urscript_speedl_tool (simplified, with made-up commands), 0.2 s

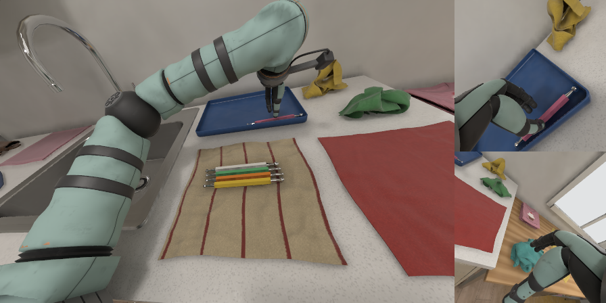R 400 72 -53, 0 100 0, 50 0 87, 81, tips 13 -10 103, 18 89 104, 3 90 105. L 88 206 392, 0 100 -1, 0 -1 -100, 21, tips 12 -22 105, 17 -56 105, 4 -56 106. Base. Head 32 20. Camera 1156, -14 63 76, 98 21 0

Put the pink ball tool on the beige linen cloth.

right: speedl(in_tool([0.000, -0.002, -0.001, 0.00, 0.00, 0.00]), a=5)
right: rq_move(0)
right: set_thumb([0.000, 0.000, 0.000])
right: set_index([0.000, 0.000, 0.000])
right: set_middle([0.000, 0.000, 0.000])
left: speedl(in_tool([0.009, -0.018, 0.006, 0.00, 0.00, 0.00]), a=5)
left: rq_move(187)
left: set_thumb([0.000, 0.000, 0.000])
left: set_index([0.000, 0.000, 0.000])
left: set_middle([0.000, 0.000, 0.000])
set_base([0.000, 0.000, 0.00])
set_head([0.00, 0.00])
